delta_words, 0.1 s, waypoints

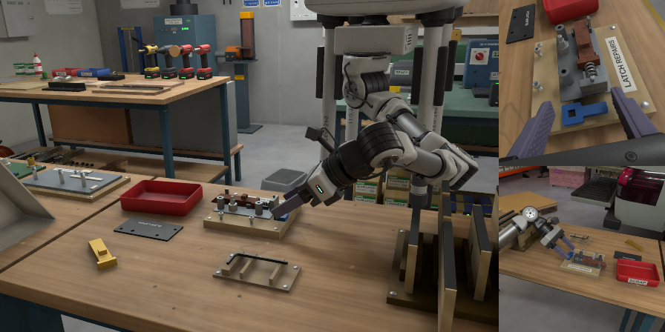R 58 360 784, -72 62 31, 38 -1 92, 66. Base. Camera 404, -1 33 94, 100 4 0

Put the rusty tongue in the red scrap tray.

R left 5 up 23 away 3 tipaway 0 close 40 B500500500
